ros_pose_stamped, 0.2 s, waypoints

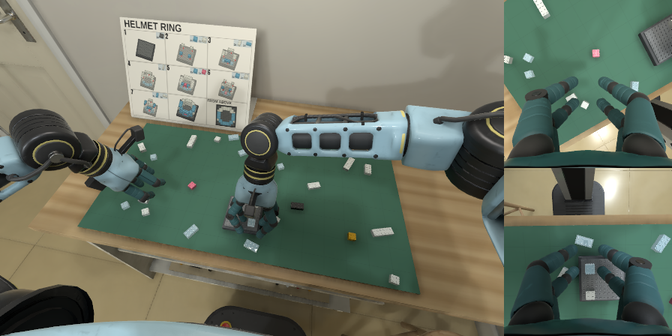R 328 51 859, -36 3 -93, 2 100 3, 28, tips 19 -22 131, 19 22 131, -19 22 131, -19 -22 131. L 367 296 909, 32 -20 -93, -53 -85 0, 27, tips 19 22 131, 19 -21 131, -19 -21 131, -19 21 131. Base. Head 10 53. Camera 125 15 1352, 59 10 -80, 17 -98 0
right_pose: {position: {x: 0.3276, y: 0.0506, z: 0.8587}, orientation: {x: -0.008, y: -0.982, z: -0.016, w: 0.186}}
right_gripper: {position: 0.0276}
right_thumb: {thumb_x: 0.0186, thumb_y: -0.0217, thumb_z: 0.1313}
right_index: {index_x: 0.0186, index_y: 0.0221, index_z: 0.1310}
right_middle: {middle_x: -0.0186, middle_y: 0.0219, middle_z: 0.1308}
right_ring: {ring_x: -0.0186, ring_y: -0.0219, ring_z: 0.1310}
left_pose: {position: {x: 0.3667, y: 0.2960, z: 0.9088}, orientation: {x: 0.944, y: -0.269, z: 0.183, w: 0.055}}
left_gripper: {position: 0.0270}
left_thumb: {thumb_x: 0.0186, thumb_y: 0.0218, thumb_z: 0.1309}
left_index: {index_x: 0.0186, index_y: -0.0214, index_z: 0.1313}
left_middle: {middle_x: -0.0186, middle_y: -0.0214, middle_z: 0.1313}
left_ring: {ring_x: -0.0186, ring_y: 0.0214, ring_z: 0.1312}
base: {forward: 0.0000, left: 0.0000, turn_left: 0.000}
head: {pan: 0.175, tilt: 0.932}

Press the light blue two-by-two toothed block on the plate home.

right_pose: {position: {x: 0.3283, y: 0.0350, z: 0.8612}, orientation: {x: -0.006, y: -0.982, z: -0.005, w: 0.189}}
right_thumb: {thumb_x: 0.0186, thumb_y: -0.0216, thumb_z: 0.1314}
right_index: {index_x: 0.0186, index_y: 0.0219, index_z: 0.1311}
right_middle: {middle_x: -0.0186, middle_y: 0.0220, middle_z: 0.1307}
right_ring: {ring_x: -0.0186, ring_y: -0.0221, ring_z: 0.1314}
left_pose: {position: {x: 0.3667, y: 0.2959, z: 0.9088}, orientation: {x: 0.944, y: -0.269, z: 0.183, w: 0.054}}
left_gripper: {position: 0.0273}
left_thumb: {thumb_x: 0.0186, thumb_y: 0.0216, thumb_z: 0.1313}
left_index: {index_x: 0.0186, index_y: -0.0218, index_z: 0.1313}
left_middle: {middle_x: -0.0186, middle_y: -0.0218, middle_z: 0.1313}
left_ring: {ring_x: -0.0186, ring_y: 0.0218, ring_z: 0.1313}
base: {forward: -0.0001, left: -0.0002, turn_left: 0.000}
head: {pan: 0.177, tilt: 0.932}
